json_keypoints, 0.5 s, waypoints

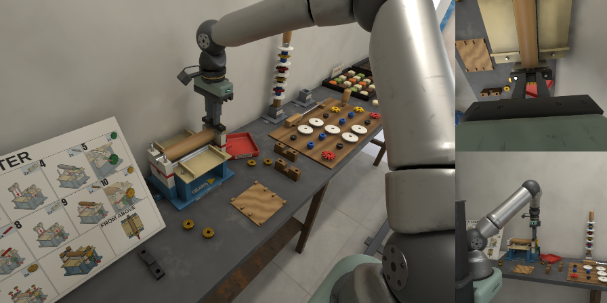R 600 -145 179, 0 0 -100, 100 0 0, 19. Base. Camera 111 284 569, 55 -56 -62, -70 -72 2
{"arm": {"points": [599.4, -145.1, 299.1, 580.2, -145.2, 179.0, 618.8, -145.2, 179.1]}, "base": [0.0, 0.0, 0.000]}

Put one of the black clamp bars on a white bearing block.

{"arm": {"points": [598.9, -144.8, 295.5, 589.1, -144.8, 175.5, 609.1, -144.8, 175.5]}, "base": [0.0, 0.1, 0.000]}
